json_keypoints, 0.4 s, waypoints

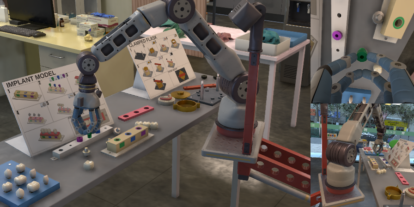R 790 387 100, 2 12 -99, -99 11 0, 17, tips 18 -17 146, 18 17 146, -18 5 142, -18 -5 142. Base. Camera 82 1785 826, 28 -88 -37, -95 -30 0
{"arm": {"points": [788.0, 373.0, 219.1, 808.5, 385.3, 100.0, 771.5, 389.5, 99.9], "thumb": [18.4, -16.7, 145.7], "index": [18.4, 16.6, 145.8], "middle": [-18.4, 5.3, 141.9], "ring": [-18.4, -5.3, 141.9]}, "base": [0.0, 0.0, 0.000]}

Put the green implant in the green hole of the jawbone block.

{"arm": {"points": [710.6, 328.1, 214.8, 715.8, 345.8, 95.8, 694.5, 339.2, 95.9], "thumb": [18.4, 1.3, 137.7], "index": [18.4, -9.4, 133.8], "middle": [-18.4, -8.7, 134.9], "ring": [-18.4, 8.7, 134.9]}}
